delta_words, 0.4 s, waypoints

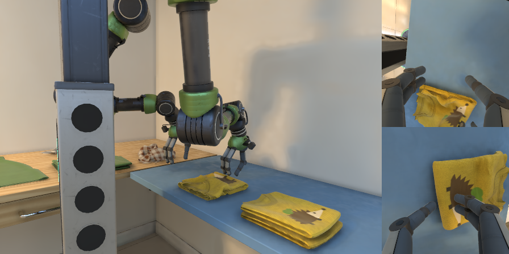R 166 283 937, -21 97 -15, -79 -26 -55, 34, tips 0 -26 146, 12 25 147, -12 25 147. L -50 247 995, 0 100 0, 65 0 76, 76, tips 0 47 146, 12 -45 147, -12 -46 147. Base. Camera 1133, 0 12 99, 100 -2 0

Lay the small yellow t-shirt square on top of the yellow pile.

R down 22 away 2 close 1t500500499i500500501m500500500 L up 1 tipaway 0 open 1t500500500i500500500m500500500 B500500500
